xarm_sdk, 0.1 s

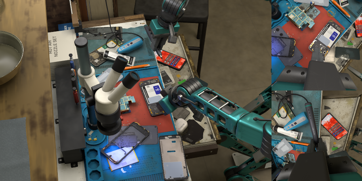R 501 -249 57, 24 -9 -97, -95 -21 -22, 15. L 541 20 44, 29 -44 -85, -83 -56 0, 0. Camera 752 868 1192, -9 -63 -77, -98 18 -2
right.set_servo_cartesian([501.0, -249.0, 56.8, -167.4, -7.9, -79.1])
right.set_gripper_position(132)
left.set_servo_cartesian([541.3, 19.5, 43.8, -179.9, -32.0, -56.3])
left.set_gripper_position(0)

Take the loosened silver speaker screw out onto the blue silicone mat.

right.set_servo_cartesian([510.5, -276.9, 46.0, -170.8, -2.4, -84.8])
right.set_gripper_position(0)
left.set_servo_cartesian([541.3, 19.5, 44.0, -179.9, -31.9, -56.3])
